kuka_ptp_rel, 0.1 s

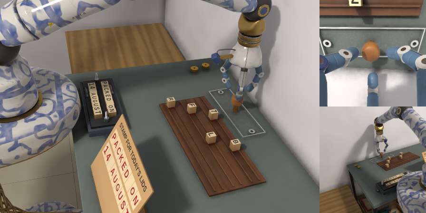R joints 10 60 17 55 -15 67 -59, 675 -26 880, -1 1 -100, 44 90 0, 48, tips 0 -32 146, 28 16 146, -28 16 146. Torso joints 527. Base. Camera 199 -832 1499, 23 76 -61, 96 -27 3

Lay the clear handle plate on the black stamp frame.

PTP_REL {A1 0.24, A2 -0.10, A3 -0.09, A4 0.81, A5 0.02, A6 -0.69, A7 0.15}
GRIP(43.5)
SET_thumb({thumb_x 0.0, thumb_y 2.5, thumb_z 0.0})
SET_index({index_x -2.1, index_y -1.1, index_z 0.0})
SET_middle({middle_x 2.1, middle_y -1.6, middle_z 0.0})
